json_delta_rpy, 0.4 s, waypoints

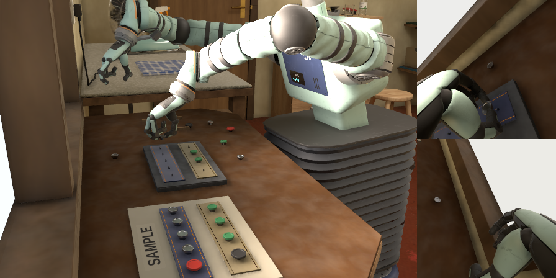R 679 -136 164, 0 0 -100, 91 42 0, 34, tips 12 8 93, 13 71 94, 6 36 62. L 616 51 50, 0 0 -100, -99 -13 0, 6, tips 15 -25 90, 15 -51 92, 6 -38 54. Base. Camera 926 990 406, -40 -85 -34, -91 42 0

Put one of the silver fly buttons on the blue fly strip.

{"right": {"position": {"x": 0.0, "y": -0.1, "z": 0.0}, "rotation": {"roll": 0.0, "pitch": 0.1, "yaw": 0.0}, "thumb": {"thumb_x": 0.1, "thumb_y": -0.1, "thumb_z": 0.0}, "index": {"index_x": -0.3, "index_y": 0.5, "index_z": 0.3}, "middle": {"middle_x": 0.0, "middle_y": 0.0, "middle_z": 0.1}}, "left": {"position": {"x": 4.6, "y": 6.0, "z": -2.3}, "rotation": {"roll": 0.1, "pitch": -0.1, "yaw": 0.1}, "grip": 0.00, "thumb": {"thumb_x": 0.4, "thumb_y": -3.4, "thumb_z": -1.3}, "index": {"index_x": 0.5, "index_y": 3.7, "index_z": -1.5}, "middle": {"middle_x": 0.0, "middle_y": 0.0, "middle_z": -0.1}}, "base": {"forward": -0.1, "left": 0.2, "turn_left": 0.0}}
